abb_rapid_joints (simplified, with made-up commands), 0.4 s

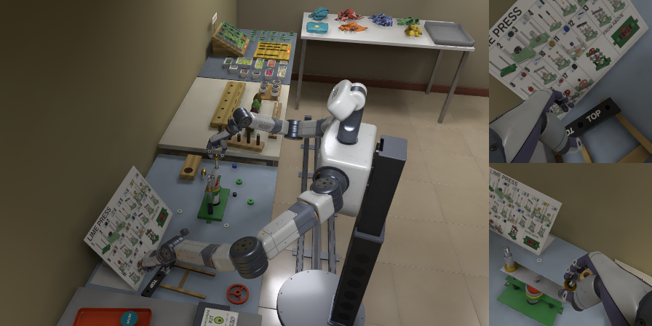R joints 51 31 -42 102 48 -79 41, 607 -99 996, -3 27 -96, 98 19 2, 19, tips 16 29 124, 24 61 125, 6 66 125, -10 42 56, -22 42 51. L joints 73 61 -99 74 78 -29 17, 633 441 823, 0 0 -100, -100 8 0, 59, tips 15 -10 124, 24 -84 125, 6 -84 125, -10 -40 66, -21 -39 60. Torso joints 707. Base. Camera 26 1223 2088, 25 -75 -62, -94 -33 2
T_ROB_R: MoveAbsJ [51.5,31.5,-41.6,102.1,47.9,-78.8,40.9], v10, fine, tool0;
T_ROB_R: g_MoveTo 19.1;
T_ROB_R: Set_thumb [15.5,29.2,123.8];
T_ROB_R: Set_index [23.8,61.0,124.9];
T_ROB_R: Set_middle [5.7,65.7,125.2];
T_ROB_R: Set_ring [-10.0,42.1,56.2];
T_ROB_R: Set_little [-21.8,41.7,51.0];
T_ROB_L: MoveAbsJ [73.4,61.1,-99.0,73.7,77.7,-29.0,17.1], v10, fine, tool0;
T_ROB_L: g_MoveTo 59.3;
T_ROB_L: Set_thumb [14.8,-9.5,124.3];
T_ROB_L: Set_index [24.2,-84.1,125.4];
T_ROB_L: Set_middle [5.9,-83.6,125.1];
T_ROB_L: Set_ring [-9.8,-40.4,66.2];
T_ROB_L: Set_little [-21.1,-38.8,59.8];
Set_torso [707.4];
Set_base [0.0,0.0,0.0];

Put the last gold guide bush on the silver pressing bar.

T_ROB_R: MoveAbsJ [48.4,31.6,-42.5,101.6,45.9,-75.5,40.4], v80, fine, tool0;
T_ROB_R: g_MoveTo 4.6;
T_ROB_R: Set_thumb [16.4,44.6,119.0];
T_ROB_R: Set_index [22.5,54.2,122.8];
T_ROB_R: Set_middle [5.5,56.6,122.2];
T_ROB_R: Set_ring [-10.5,41.7,56.7];
T_ROB_R: Set_little [-21.4,41.4,51.5];
T_ROB_L: MoveAbsJ [73.4,61.1,-98.9,73.7,77.8,-29.0,17.0], v10, fine, tool0;
T_ROB_L: Set_thumb [14.7,-9.7,124.3];
T_ROB_L: Set_index [23.9,-85.0,125.0];
T_ROB_L: Set_middle [5.8,-84.2,124.8];
T_ROB_L: Set_ring [-9.9,-40.5,66.3];
T_ROB_L: Set_little [-20.9,-38.8,59.8];
Set_base [0.0,0.1,0.0];
